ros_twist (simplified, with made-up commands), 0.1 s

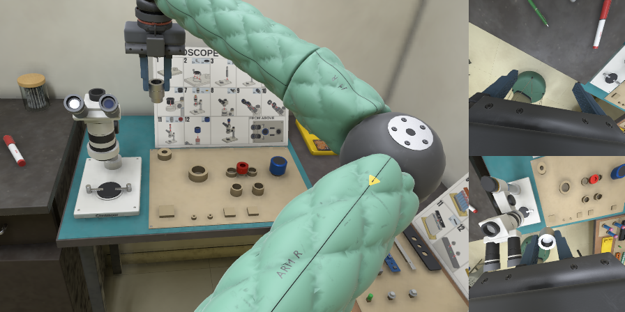R 826 -205 322, 1 1 -100, 24 -97 0, 31. L 671 238 255, 0 0 -100, 50 -87 0, 110. Camera 117 -381 680, 81 0 -59, 7 -99 10

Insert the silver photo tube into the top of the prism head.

right_twist: {linear: {x: 0.003, y: 0.225, z: 0.060}, angular: {x: 0.00, y: 0.00, z: 0.00}}
right_gripper: {position: 0.021}
left_twist: {linear: {x: 0.000, y: 0.001, z: 0.000}, angular: {x: 0.00, y: 0.00, z: 0.00}}
left_gripper: {position: 0.110}
